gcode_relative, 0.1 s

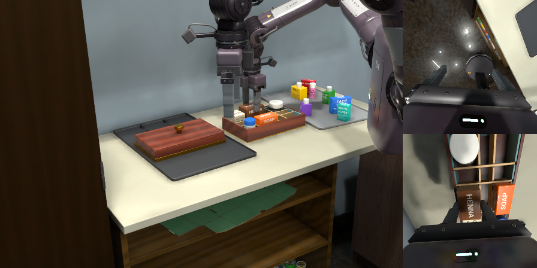R 475 -450 81, 0 0 -100, -66 75 0, 50. L 464 227 330, 0 0 -100, 0 -100 0, 110. Base. Camera 345 1234 682, 17 -91 -39, -99 -17 -4

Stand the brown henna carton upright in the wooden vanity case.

T1 G91 G1 X-0.1 Y-0.3 Z-2.4 A-0.1 B-0.1 C0.0 S49.4
